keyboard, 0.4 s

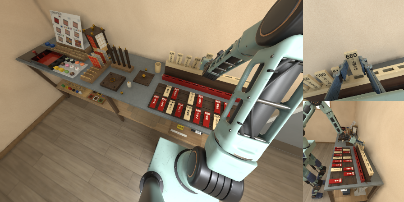R 404 458 632, 37 35 86, 92 0 -39, 41. Base. Camera 718, 0 85 53, 100 0 0

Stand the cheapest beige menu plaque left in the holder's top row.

> f6 x9
